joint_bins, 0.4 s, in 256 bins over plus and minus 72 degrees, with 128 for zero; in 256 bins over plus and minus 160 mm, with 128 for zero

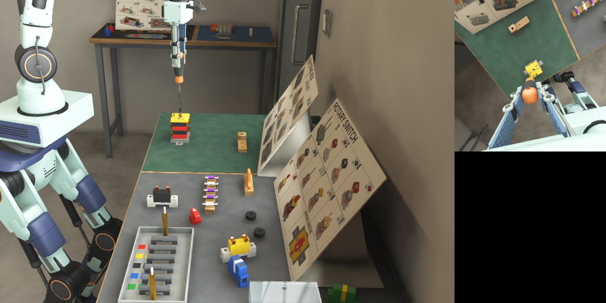R joints -45 10 -13 101 4 71 31, 382 243 272, -3 1 -100, 1 -100 -1, 31. Torso joints 367. Base. Camera 956 -1118 681, -25 86 -45, 96 30 2

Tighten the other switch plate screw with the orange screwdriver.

135 129 138 127 124 129 44 41 128 128 128 128
